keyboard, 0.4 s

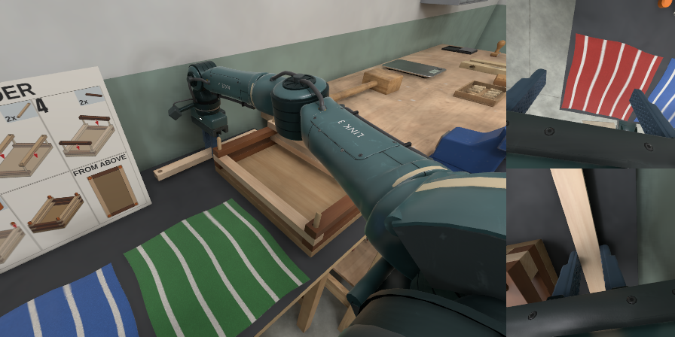R -118 398 601, -1 100 0, -65 0 76, 25. L -618 214 -62, 0 100 0, 78 0 63, 110. Base. Head -39 38. Camera 425, 0 61 79, 100 0 0

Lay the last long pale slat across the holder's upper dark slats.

R> d1 r57 s1 x8
